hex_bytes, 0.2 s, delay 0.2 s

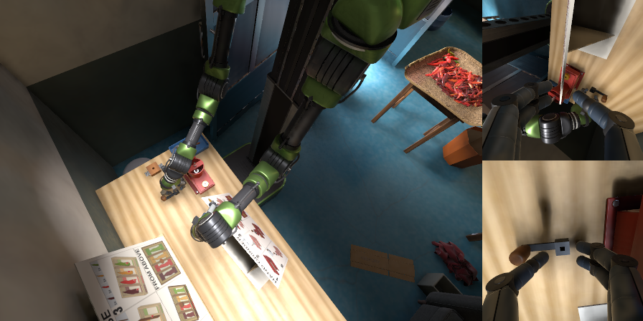R -237 1116 348, 0 100 0, 80 0 60, 38, tips 0 -28 146, 12 27 147, -12 27 146. L -52 875 191, 7 79 61, -65 50 -58, 29, tips 0 23 146, 12 -23 147, -12 -22 147. Base. Camera 1963, 7 91 42, 100 -8 0

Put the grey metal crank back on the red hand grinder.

7FD802848800800800B278008008008008008008008008008047F98AB800800800E718007F57F38008067F58008137F5800800800
